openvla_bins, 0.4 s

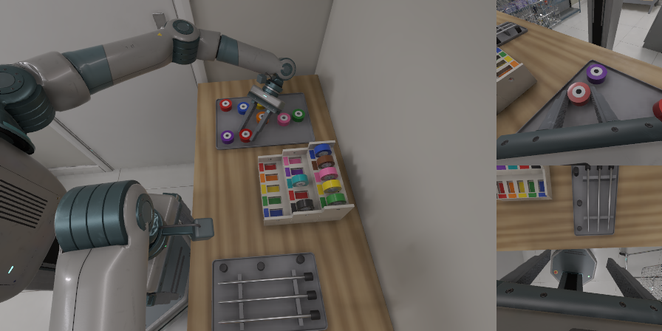R -134 177 473, 3 48 88, -11 87 -47, 128. L -5 -119 902, -49 82 30, -75 -57 33, 49. Base. Camera 1556, -3 -48 -88

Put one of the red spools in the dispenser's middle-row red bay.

128 128 128 128 128 128 255 134 120 86 157 131 112 88 128 128 128
